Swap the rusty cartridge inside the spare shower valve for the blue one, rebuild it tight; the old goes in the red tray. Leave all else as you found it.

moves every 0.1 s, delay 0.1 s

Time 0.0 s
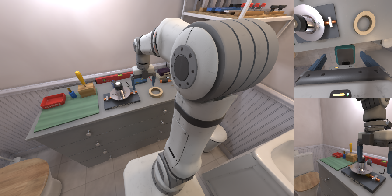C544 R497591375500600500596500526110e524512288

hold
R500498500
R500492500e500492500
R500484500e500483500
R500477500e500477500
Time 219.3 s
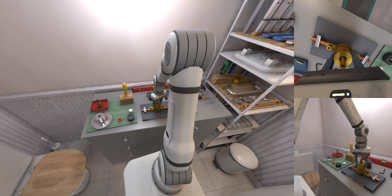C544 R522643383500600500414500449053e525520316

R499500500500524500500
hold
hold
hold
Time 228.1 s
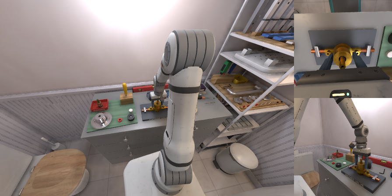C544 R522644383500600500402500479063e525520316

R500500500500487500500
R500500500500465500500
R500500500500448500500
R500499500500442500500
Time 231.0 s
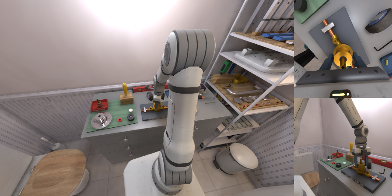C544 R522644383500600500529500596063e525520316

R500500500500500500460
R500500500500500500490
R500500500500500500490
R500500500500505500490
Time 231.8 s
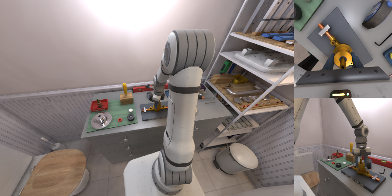C544 R522644383500600500547500588051e525520316

R500500499500520500500
R500500499500520500500
R500500499500521500500
R500500499500521500500
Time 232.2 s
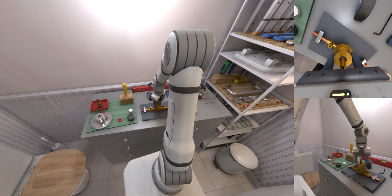C544 R522644383500600500570500571051e525520316

R500500499500521500500
R500500499500521500500
R500500499500521500500
R500500499500521500500
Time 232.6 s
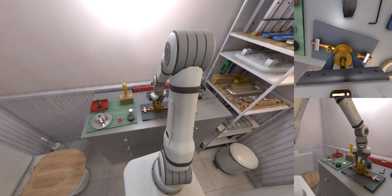C544 R522644383500600500589500546051e525520316

R500500499500521500500
R500500499500521500500
R500500499500521500500
R500500499500521500500
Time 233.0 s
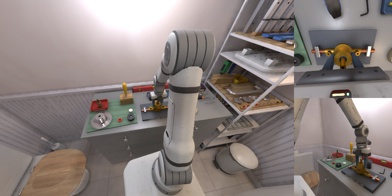C544 R522644383500600500598500518051e525520316

R500500499500521500500
R499500499500519500500
R500500500500497500500
hold
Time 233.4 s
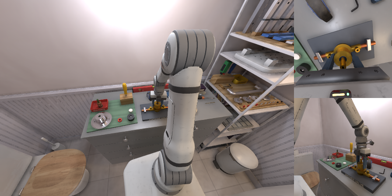C544 R522644383500600500600500495052e525520316

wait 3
R500500500500500500500
R500500500500502500500
R500500500500504500500
R500500500500506500500
hold
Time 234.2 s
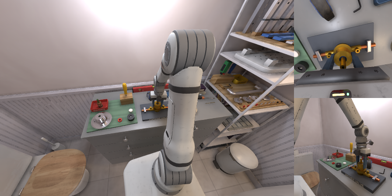C544 R522644383500600500600500502051e525520316

R500500500
hold
hold
R500500500500503500512
hold
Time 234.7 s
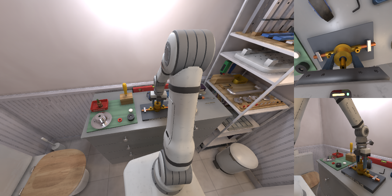C544 R522644383500600500600500500051e525520316

hold
hold
R500494500
R500485500
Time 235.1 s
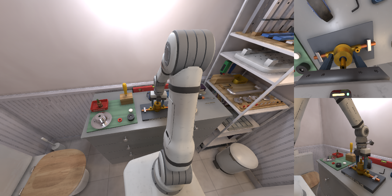C544 R522644383500600500600500498063e525520316

R500473500
R500462500
R496460499
R488469496
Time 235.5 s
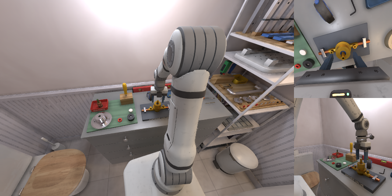C544 R522631383500600500600500497063e526517309

R475482492500499500500
R462493487500498500500
R452501483500496500500
R448507482500495500500
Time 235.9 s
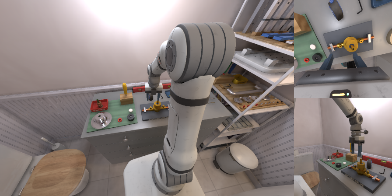C544 R510625379500600500600500499063e523515302

R448510483500494500500
R448512482500494500500
R448512482500494501500
R448513482499494501500
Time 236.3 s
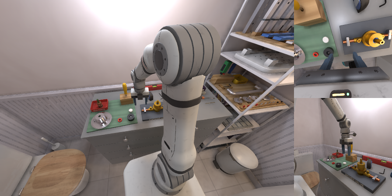C544 R488629372501600501600499508063e517515301

R449513483499494501500
R449515483500494501500
R450517483500495501500
R452520484500495500500
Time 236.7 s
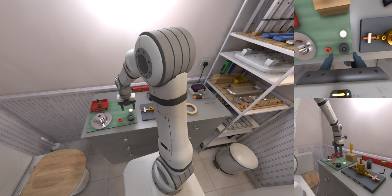C544 R467635365500600500599500516063e509517304

R459522487
R470522491500498501500
R483518495
R492513498
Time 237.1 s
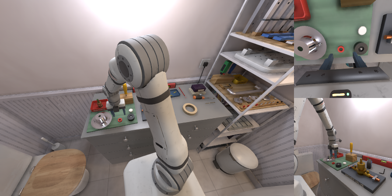C544 R452643360501600500598499520063e498521308

R497508499
hold
hold
hold
hold
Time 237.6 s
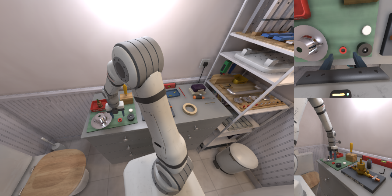C544 R450646360500600500598500520063e496523310

hold
R501510500500500500479
R501521499
R500526499
R500524500
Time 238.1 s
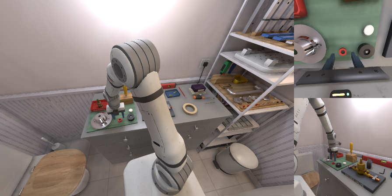C544 R450652360500600500598500520048e494524312

R501518500
R500512500
hold
R500501500
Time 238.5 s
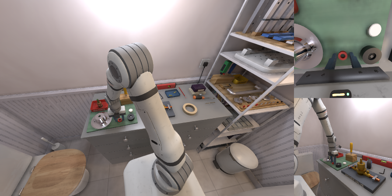C544 R450659360500600500598500520042e490528316

R500500500
hold
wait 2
R500500500500501500460
R500500500500501500460
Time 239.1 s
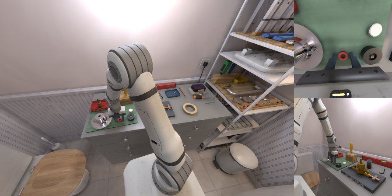C544 R450659360500600500598500520042e490528316

R500500500500500500460
hold
hold
R500499500500500500466
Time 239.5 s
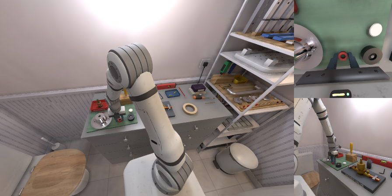C544 R450659360500600500598500520030e490528316

hold
hold
R501498500
R501490500
R502479500
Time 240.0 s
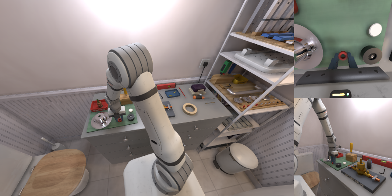C544 R450659360500600500598500520028e490528316

R507465502
R515456505
R526456509
R536461512500501499500
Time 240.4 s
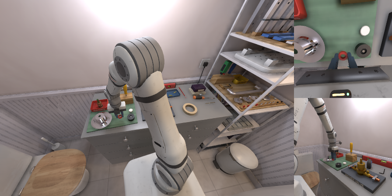C544 R453646361500600500598500520028e498522310

R543467514
R546472515500501499500
R549478516500502500500
R550481517
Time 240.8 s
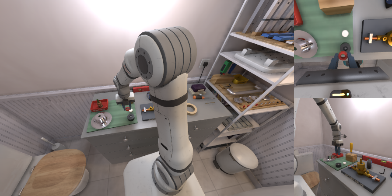C544 R470631366500600500598500519028e510517302

R551483517
R551483517500501499500
R551483517500502499500
R551484518
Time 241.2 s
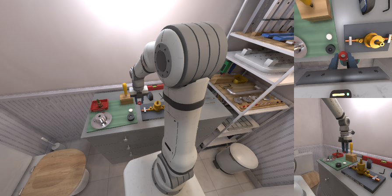C544 R491623373499600500599501517028e519515298

R551485518500501499500
R549487517500501499500
R541491514
R532496511
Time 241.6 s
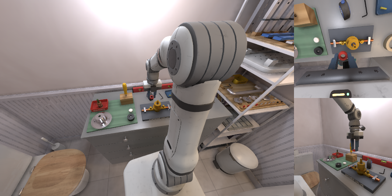C544 R513617379499600500599501515028e524514298

R520500508
R510503505
R504503501
hold
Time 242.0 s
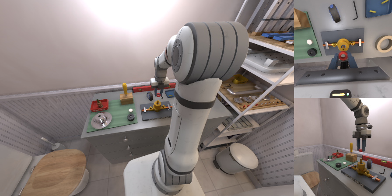C544 R522616383500600500599500515028e526515300

R500500500
hold
hold
hold
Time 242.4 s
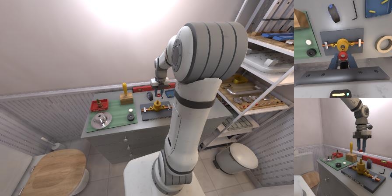C544 R523616383500600500599500515028e526515300

R500507499
R500515499
R500524499
R500528500
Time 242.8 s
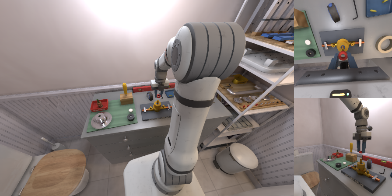C544 R523620382500600500599500515028e526515301

R500525499
R500518500
R500514500
R500513499
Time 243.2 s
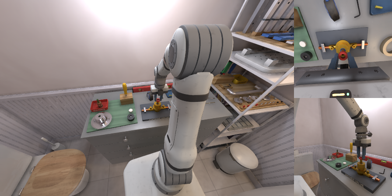C544 R523629382500600500599500515029e526516306

R500513500
R500513499
R500511499
R500508499
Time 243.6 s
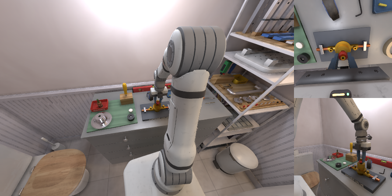C544 R523635382500600500599500515028e525518310

R500504499
R500502499
hold
hold
R500500500
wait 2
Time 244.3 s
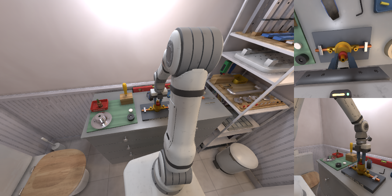C544 R523637382500600500599500515028e525518311

hold
R500500500500500500540
R500500500500500500540
R500500500500500500540
R500500500500500500535
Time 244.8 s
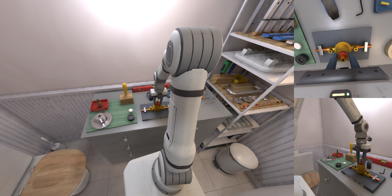C544 R523637382500600500599500515042e525518311

hold
hold
hold
hold
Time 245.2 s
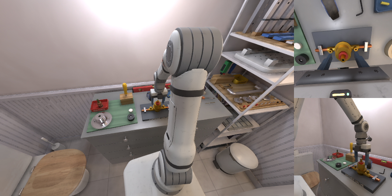C544 R523637382500600500599500515072e525518311

R500496500
R500488500
R499479499
R497472499
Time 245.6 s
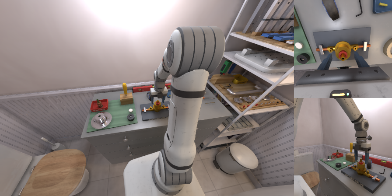C544 R522634382500600500599500515072e525518310

R489472497
R474478495
R459488491
R450496489
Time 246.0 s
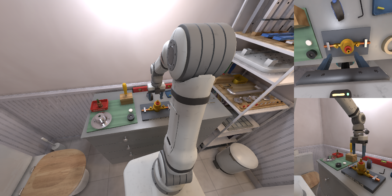C544 R515624381500600500599500515072e524515303

R447501488
R446504488500499501500
R446506488
R446507488500499500500
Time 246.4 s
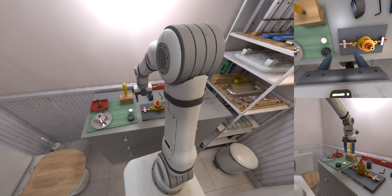C544 R493624376500600500599500516072e519515302

R446508489500499500500
R446508489
R446507488500499501500
R446507488
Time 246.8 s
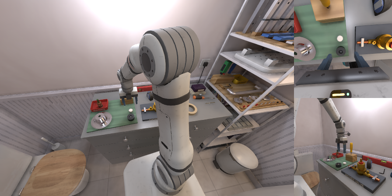C544 R470627372501600500599499516072e511517304

R446507489500499501500
R446507489
R446507489500499501500
R446508488
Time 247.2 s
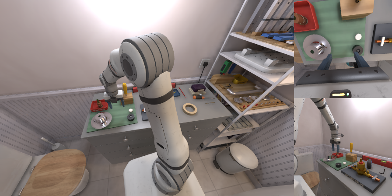C544 R447630367501600500598499518072e500520307

R447508489500499501500
R448509489
R453510490499499500500
R462510492
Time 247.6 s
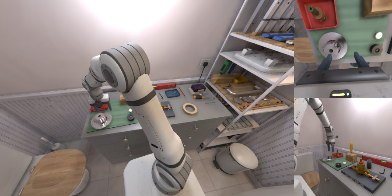C544 R425634363500600500598500519072e488526310

R474509495
R486508496
R494506498
R498503499
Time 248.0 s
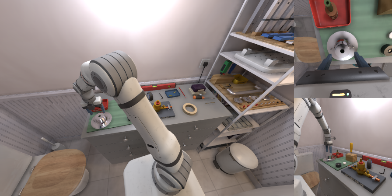C544 R416638361501600500598499519072e480531312

hold
R500500500
hold
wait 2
R501510500
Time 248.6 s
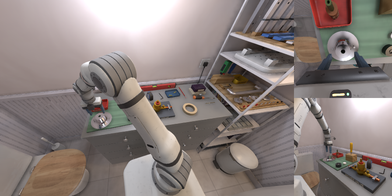C544 R415638361500600500598500519072e479532312

R501520499
R500526500
R499523500
R500518500
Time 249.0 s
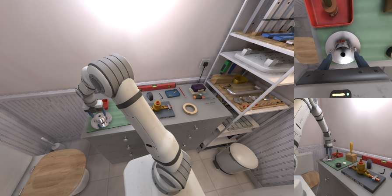C544 R415646361500600499598500519072e477534314

R500511500
R501505499
hold
R500500500
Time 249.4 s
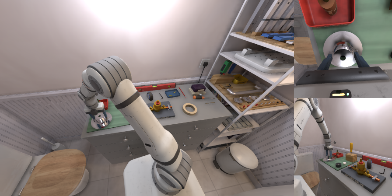C544 R416650360500600499598500519072e475536315

hold
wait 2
R500500500501500500460
R500500500501500500460
R500500499500500500460
